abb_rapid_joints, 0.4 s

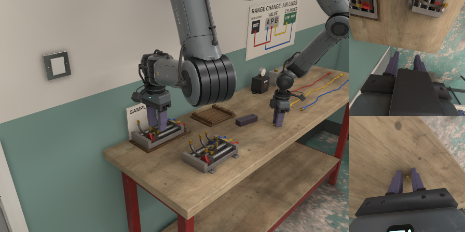R joints -36 26 9 76 -33 -33 -21, 100 -447 17, 2 3 -100, -76 65 0, 26. L joints -36 13 -16 123 -3 -84 -66, 200 182 205, 0 0 -100, -100 0 0, 42. Torso joints 772. Base. Camera -528 760 692, 67 -60 -44, -68 -73 -3
T_ROB_R: MoveAbsJ [-36.4,25.7,8.7,76.4,-33.3,-33.5,-20.6], vmax, fine, tool0;
T_ROB_R: g_MoveTo 26.0;
T_ROB_L: MoveAbsJ [-36.3,12.7,-16.4,122.7,-3.2,-84.3,-66.2], vmax, fine, tool0;
T_ROB_L: g_MoveTo 41.9;
Set_torso [772.4];
Set_base [0.0,0.0,0.0];

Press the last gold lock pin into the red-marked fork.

T_ROB_R: MoveAbsJ [-35.7,25.6,8.2,75.2,-32.8,-33.1,-21.1], vmax, fine, tool0;
T_ROB_R: g_MoveTo 0.0;
T_ROB_L: MoveAbsJ [-36.3,12.6,-16.3,122.7,-3.2,-84.3,-66.2], vmax, fine, tool0;
Set_base [0.0,0.1,0.0];
